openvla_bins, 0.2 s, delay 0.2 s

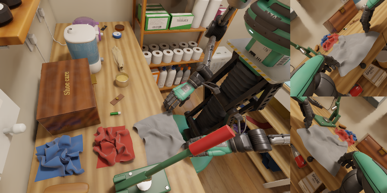R 154 56 745, -29 70 65, -76 25 -60, 78, tips 15 0 124, 21 93 125, 4 93 125, -13 94 122, -27 95 107. L 219 221 620, -34 58 75, 94 27 21, 78, tips 15 0 124, 21 -93 125, 4 -93 126, -13 -93 122, -27 -94 107. Base. Camera 614, 10 -62 -78

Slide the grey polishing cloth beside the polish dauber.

125 131 126 115 116 141 179 128 128 128 128 128 128 128 128 128 128 128 128 128 128 128 122 127 131 129 109 139 176 128 127 128 128 128 128 128 128 128 128 130 128 128 130 128 128 128 128
